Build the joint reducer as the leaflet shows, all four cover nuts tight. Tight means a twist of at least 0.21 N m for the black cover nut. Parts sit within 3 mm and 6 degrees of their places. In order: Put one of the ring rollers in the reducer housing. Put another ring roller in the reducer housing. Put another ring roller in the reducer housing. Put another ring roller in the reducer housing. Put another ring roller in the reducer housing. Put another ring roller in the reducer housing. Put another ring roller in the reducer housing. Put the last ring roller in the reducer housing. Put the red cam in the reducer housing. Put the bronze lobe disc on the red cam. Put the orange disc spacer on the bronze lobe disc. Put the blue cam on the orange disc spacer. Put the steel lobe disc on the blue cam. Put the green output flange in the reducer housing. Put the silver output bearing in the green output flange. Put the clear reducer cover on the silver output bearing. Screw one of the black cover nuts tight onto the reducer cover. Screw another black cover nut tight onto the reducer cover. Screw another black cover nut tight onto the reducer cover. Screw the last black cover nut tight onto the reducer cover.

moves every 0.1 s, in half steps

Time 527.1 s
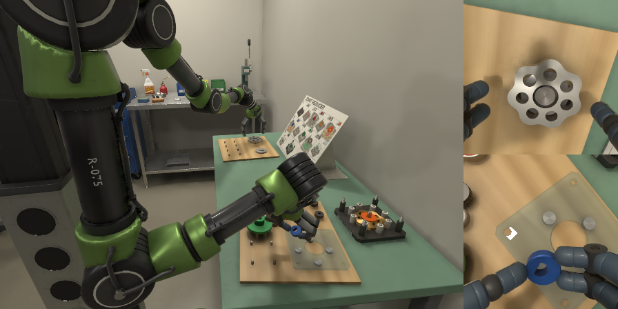C524 R541612376541588525582477447021t500481629i512520630m488520631e454580321 L527614577500600500597500523094t500556645i512445647m488445647e473551495

R570480529479416435500
R570480531470418438500
R572482531458418445500
R574480531450418449500
R576482533445418456500
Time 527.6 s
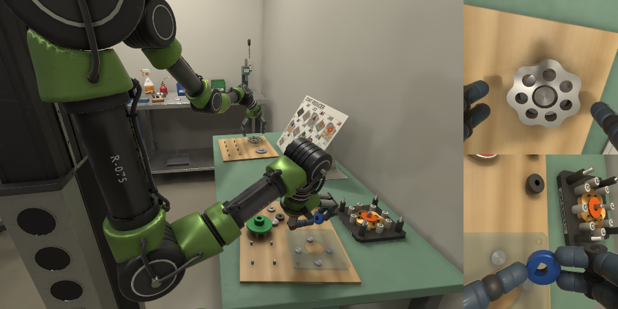C524 R557608383557575534577437511021t500481629i512520630m488520631e464581326 L527614577500600500597500523094t500556645i512445647m488445647e473551495

R578482533439420460500
R578486533437420462500
R578488533436420466500
R578490533434420475500
R576492531433420485500
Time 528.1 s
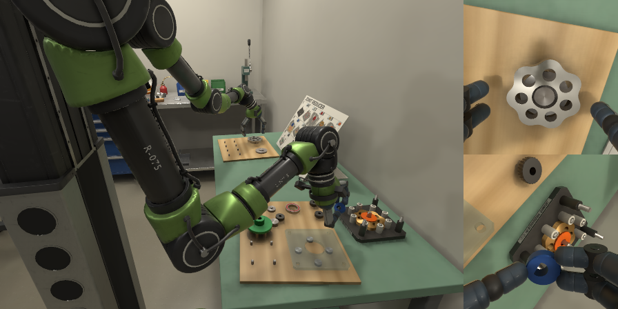C524 R574606390555577533535443574021t500481629i512520630m488520631e479578336 L527614577500600500597500523094t500556645i512445647m488445647e473551495

R574494531432420499500
R572498529431422513500
R568502527434424529500
R566506527439426540500
R564510526445424546500
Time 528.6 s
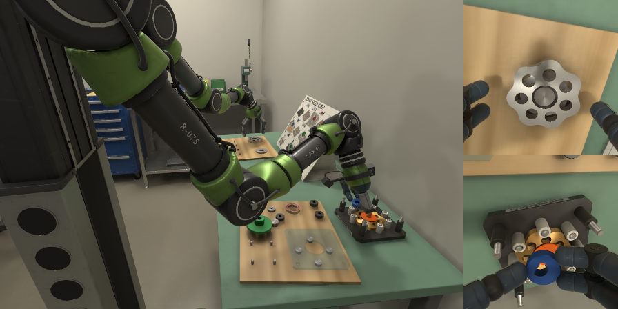C524 R589608396526595516488487598021t500481629i512520630m488520631e500567352 L527614577500600500597500523094t500556645i512445647m488445647e473551495

R562514524451422546500
R558520522464422537500
R552524520476428524500
R539530515489442513500
R527534510496458504500
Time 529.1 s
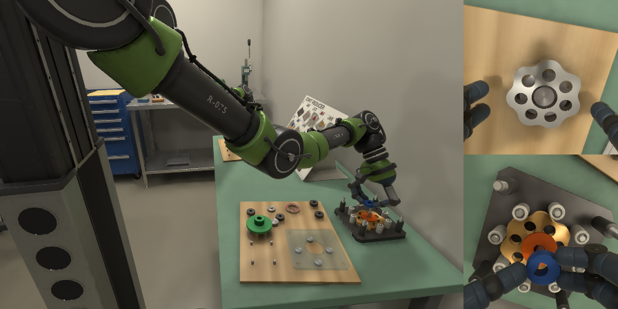C524 R600613401500600500442500581021t500481629i512520630m488520631e518550365 L528614577500600500597500523094t500556645i512445647m488445647e473551495

R514530503
R504520500
R500510498
R498504498
hold
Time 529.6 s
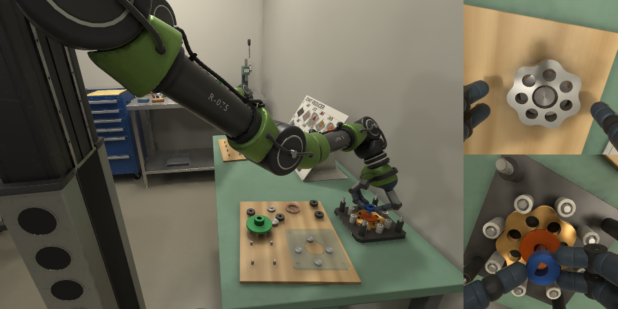C524 R601616401500600500437500577021t500481629i512520630m488520631e520548365 L527614577500600500597500523094t500556645i512445647m488445647e473551495

hold
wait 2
R498498496500498500500
R498500496
R498504494500496500500
R496506494500496500500
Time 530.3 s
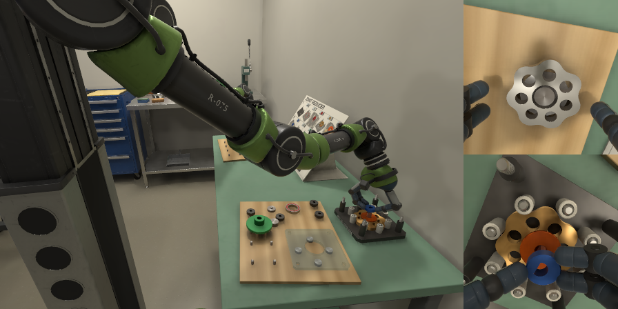C524 R601617401500600500436500576021t500481629i512520630m488520631e519548365 L527614577500600500597500523094t500556645i512445647m488445647e473551495

R496504494500496500500
R498504496
hold
R498504498
R498504498
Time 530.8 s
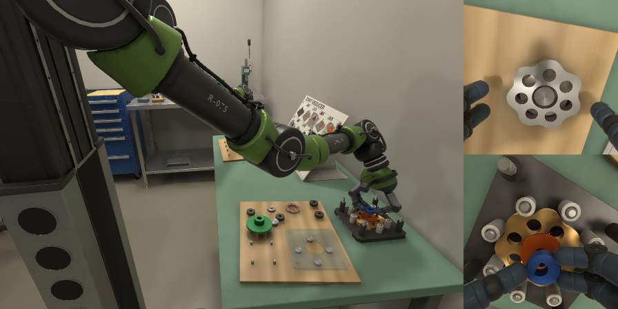C524 R601618401500600500434500576021t500481629i512520630m488520631e519549365 L527614577500600500597500523094t500556645i512445647m488445647e473551495

R498504498
R498504496
hold
hold
hold
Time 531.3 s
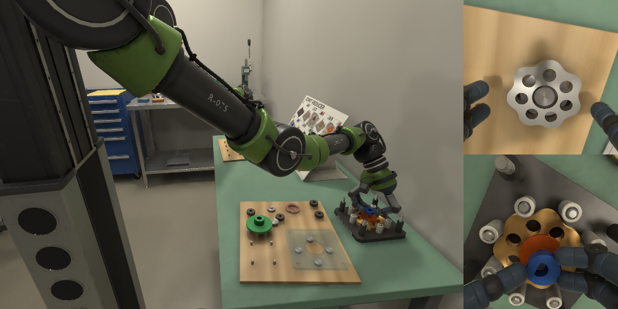C524 R601619401500600500434500576021t500481629i512520630m488520631e519548365 L527614578500600500597500523094t500556645i512445647m488445647e473551495

hold
R498502496
R498506496
R498510496
R498512496t500502499m500495498
R498510496
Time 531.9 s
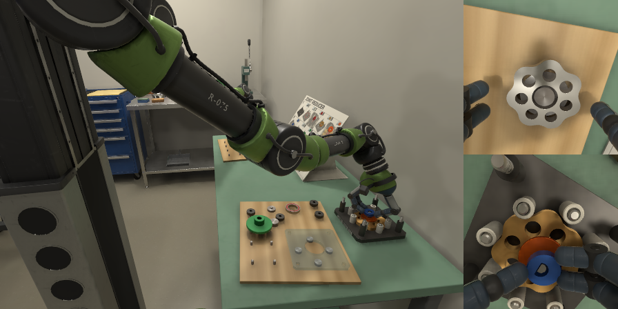C524 R601621401500600500434500576021t500481629i512520630m488520631e520548365 L527614577500600500597500523094t500556645i512445647m488445647e473551495

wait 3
Lt500501500i500495500m500499500
Li500498501
hold
Li500499501
Li500497500
Li500497500
Li500497500
Li500497500
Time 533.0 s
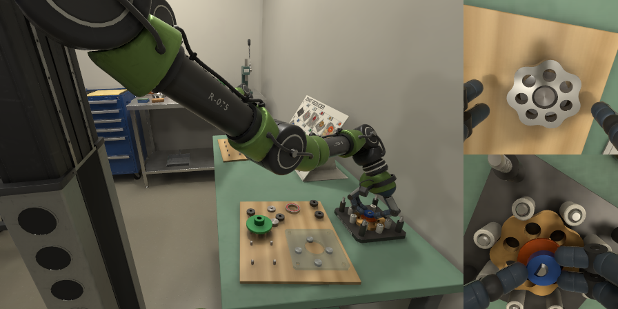C524 R601622401500600500434500575021t500481629i512520630m488520631e520548365 L527614577500600500597500523098t500557645i512437648m488445647e473551495

Li500497500
Li500497500
Li500497500
Li500497500
Li500497500
Li500497499
Li500496499
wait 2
Li500498500
Li500498500
Li500498500
Li500497499
Li500497499
hold
Rt500501500i500499500m500497499 L498506496
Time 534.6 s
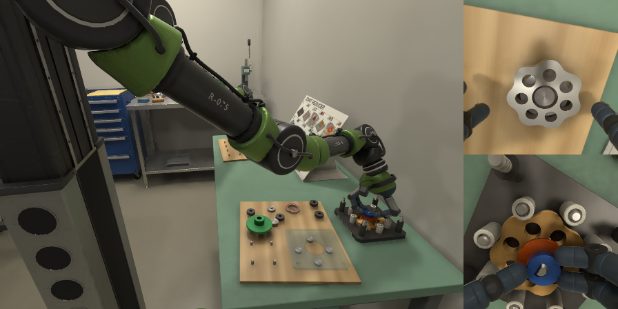C524 R601622401500600500434500575021t500481629i512520630m488520631e520548365 L527614577500600500597500523105t500557645i512425646m488445647e473551495

Rt500499500i500499500m500499500 L498522496
R498498496t500498500i500502500m500502500 L498534496
R498496496t500497500i500503500m500503500 L498538498
R498486496t500496500i500505500m500504500 L498532498
R496474496t500494500i500507500m500506500 L498522496
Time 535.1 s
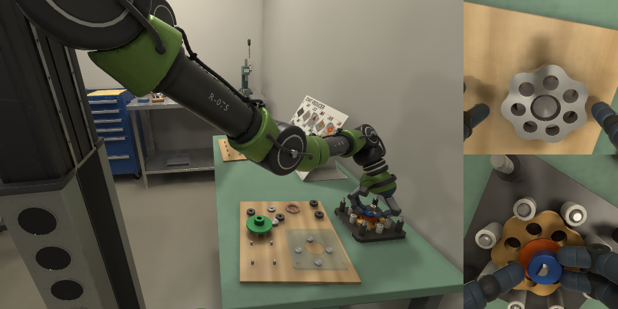C524 R601621401500600500434500576028t500478629i512522630m488523631e520548365 L527620578500600500597500522105t500557645i512424646m488445647e473550496

R485456493500494500500t500495500i500505500 L498512496
R463438483500484500500t500496500m500502499
R430438469500470500500
R392454453500456500500
R366476441500444500500
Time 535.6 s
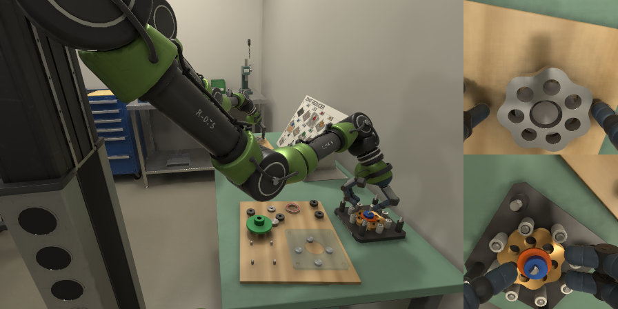C524 R592611397500600500424500565037t500472629i512527630m488527630e508561358 L527622578500600500597500522105t500557645i512424646m488445647e473550496

R351488434500436500500
R345496431500434500500
R345498431500432500500
R345500431500432502500
R345500431498432502500
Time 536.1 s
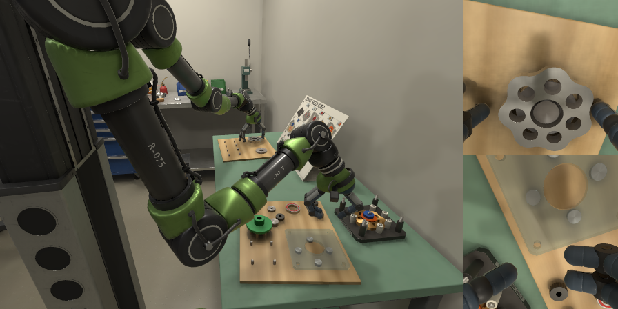C524 R561610383501600501403501524037t500472629i512527631m488526630e477579337 L527622577500600500597500523105t500557645i512424646m488445647e473550496

R343500433498432502500
R343498433500432500500
R357498438500438500500
R384498448500450500500
R419498464500466502500
